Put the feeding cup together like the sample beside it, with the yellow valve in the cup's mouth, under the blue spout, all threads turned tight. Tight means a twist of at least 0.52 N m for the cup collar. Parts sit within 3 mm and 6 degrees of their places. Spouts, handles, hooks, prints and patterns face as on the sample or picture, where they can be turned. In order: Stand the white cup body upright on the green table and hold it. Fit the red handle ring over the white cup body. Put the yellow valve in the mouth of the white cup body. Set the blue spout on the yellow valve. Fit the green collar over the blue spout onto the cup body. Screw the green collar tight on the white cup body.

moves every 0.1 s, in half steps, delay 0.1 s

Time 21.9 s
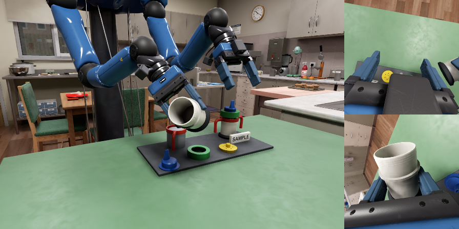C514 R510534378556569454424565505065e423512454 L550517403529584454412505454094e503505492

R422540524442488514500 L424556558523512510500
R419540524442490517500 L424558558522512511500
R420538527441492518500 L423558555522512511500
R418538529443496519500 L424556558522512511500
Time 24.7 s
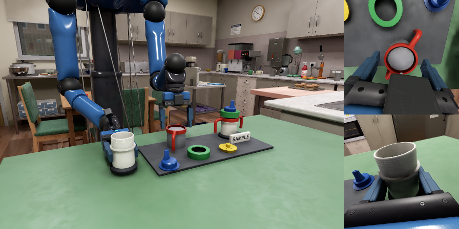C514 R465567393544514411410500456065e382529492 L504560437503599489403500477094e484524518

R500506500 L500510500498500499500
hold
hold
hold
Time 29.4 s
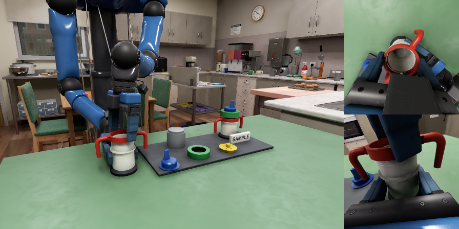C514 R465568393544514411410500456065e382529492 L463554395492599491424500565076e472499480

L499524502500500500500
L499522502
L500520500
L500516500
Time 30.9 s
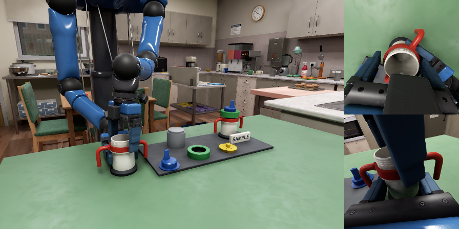C514 R465568393544514411410500456065e382529492 L463560395492599491424500565090e472499480

L503454500
L510430503
L535434514501500498500
L566460525
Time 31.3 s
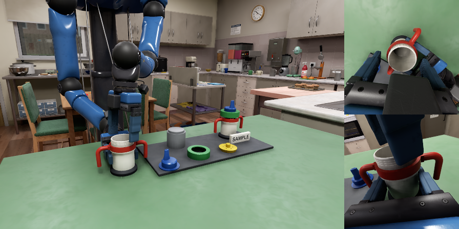C514 R465568393544514411410500456065e382529492 L464551395493599491424500565090e473500480

L590486533504500498500
L598504536504500498500
L598512536504500498500
L596516535505500496500
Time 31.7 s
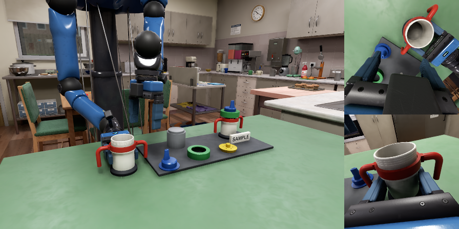C514 R465568393544514411410500456065e382529492 L482546402494600492424500565090e480504484

L596516535
L595516537502500497500
L595516537504500495500
L596516535
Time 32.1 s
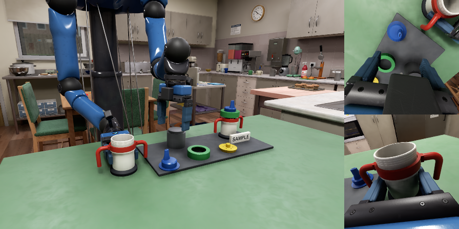C514 R465568393544514411410500456065e382529492 L503549410496600495424500565090e489507489

L596516535504500498500
L596516535505500496500
L596514535
L596516535502500497500
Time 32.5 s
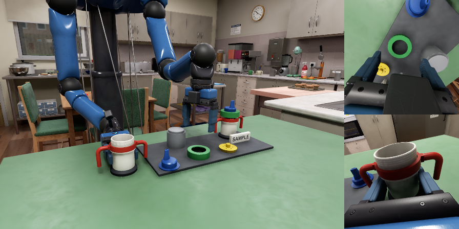C514 R465568393544514411410500456065e382529492 L525553418498600498424500566090e497507492

L592520534502500497500
L586524532502500497500
L566528525
L539528515
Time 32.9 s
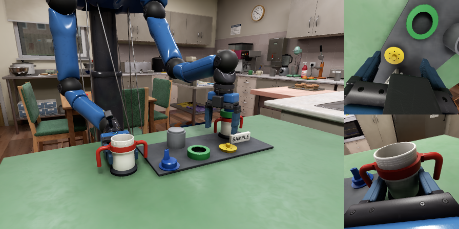C514 R465568393544514411410500456065e382529492 L545558425499600500425500566090e506506495

L518522506
hold
hold
hold
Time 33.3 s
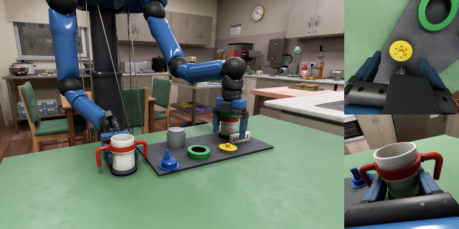C514 R465568393544514411410500456065e382529492 L551562427500600500425500566090e509505495

L499500502
L502506501501500498460
L502518501501500498460
L502530501500498500460
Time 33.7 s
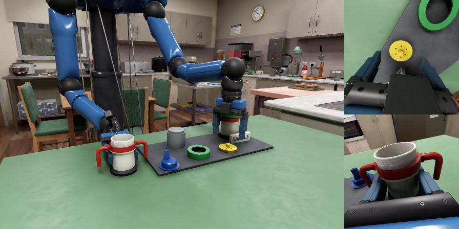C514 R465568393544514411410500456065e382529492 L551563427500600500425500566090e509505495

L503542502
L503542500500500500460
L501530498498500499462
L500516500498500499500
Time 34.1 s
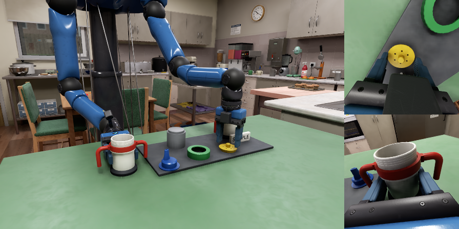C514 R465568393544514411410500456065e382529492 L551572428500600501424500565053e509505495

hold
hold
hold
L500500500
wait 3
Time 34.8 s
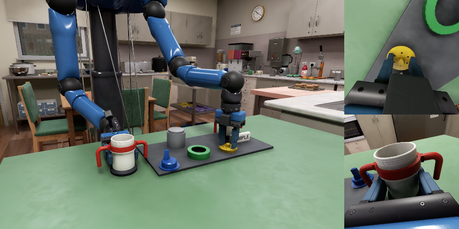C514 R465568393544514411410500456065e382529492 L551573428501600500424500565036e509505495

L500500500500500500476
hold
hold
hold
hold
